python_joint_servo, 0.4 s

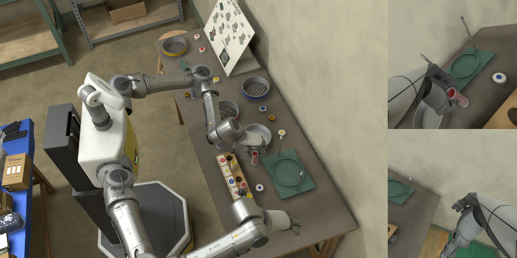R joints 75 94 -59 90 -87 66 -162, 622 -451 302, 0 0 -100, 100 0 0, 104, tips 9 -10 133, 25 112 135, 7 113 135, -11 113 131. L joints 68 31 -72 110 36 -90 88, 639 -22 78, 0 0 -100, -100 4 0, 21, tips 16 -32 134, 25 -70 135, 6 -69 135, -11 -45 63. Torso joints 650. Base. Camera 428 -920 1597, -2 58 -81, 99 -10 -10
right.servo_j([1.307, 1.634, -1.035, 1.574, -1.523, 1.153, -2.835])
right.gripper.move(0.104)
right.move_thumb(0.009, -0.010, 0.133)
right.move_index(0.025, 0.112, 0.135)
right.move_middle(0.007, 0.113, 0.135)
right.move_ring(-0.011, 0.113, 0.131)
left.servo_j([1.191, 0.533, -1.249, 1.921, 0.629, -1.573, 1.528])
left.gripper.move(0.021)
left.move_thumb(0.016, -0.032, 0.134)
left.move_index(0.025, -0.070, 0.135)
left.move_middle(0.006, -0.069, 0.135)
left.move_ring(-0.011, -0.045, 0.063)
torso.move(0.650)
base.move(0.000, 0.000, 0.000)

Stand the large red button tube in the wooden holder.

right.servo_j([1.310, 1.634, -1.034, 1.573, -1.523, 1.157, -2.836])
left.servo_j([1.242, 0.552, -1.196, 2.032, 0.706, -1.730, 1.629])
left.gripper.move(0.006)
left.move_thumb(0.016, -0.046, 0.130)
left.move_index(0.024, -0.062, 0.133)
left.move_middle(0.006, -0.061, 0.132)
left.move_ring(-0.011, -0.046, 0.060)
torso.move(0.648)
